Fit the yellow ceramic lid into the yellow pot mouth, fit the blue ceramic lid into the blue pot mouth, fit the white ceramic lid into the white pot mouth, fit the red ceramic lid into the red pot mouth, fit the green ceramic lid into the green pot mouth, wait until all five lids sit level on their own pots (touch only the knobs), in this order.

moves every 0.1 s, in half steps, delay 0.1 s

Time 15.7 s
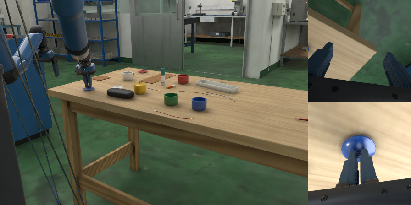C518 R408604660500597526400499504010e422534567 L358585650505598517403500526094e342563569

R512446492499504499500
R531430480500506500500
R554430464500510500500
R570438452500512500500
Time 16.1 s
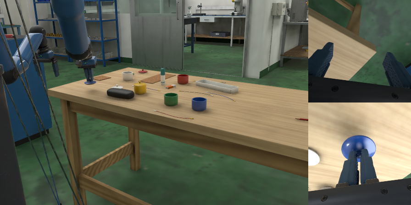C518 R415591656502596526400500508010e425540562 L358585650505598517403500526094e342563569

R580452445500512500500
R583466443499512499500
R587474442497514500500
R589480440497516500500 L500500500
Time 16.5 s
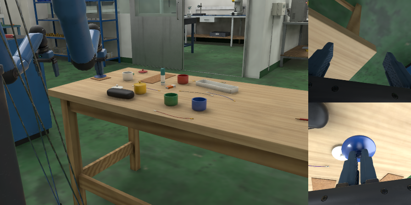C518 R430583645504596526401500516010e431547554 L358585650505598517403500526094e342563569

R590482439500516500500
R590486439500516500500
R590490439499518499500
R590494439499518499500
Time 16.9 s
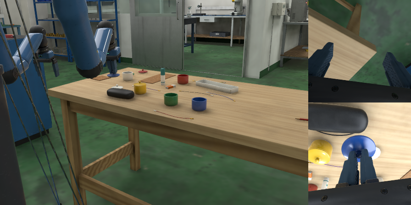C518 R450579632507596525404499528010e438553545 L358585650505598517403500526094e342563569

R590496439499518499500
R592496437499520499500
R593496439500520500500
R590498439500518500500
